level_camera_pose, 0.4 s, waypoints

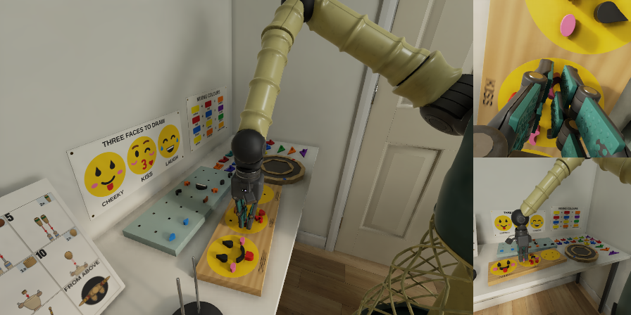R 31 451 524, 0 100 1, -96 0 28, 10. Base. Camera 510, 0 43 90, 100 0 0
R508613381500600501404500528010 B500500500

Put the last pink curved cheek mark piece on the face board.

R508614381500600501404500528000
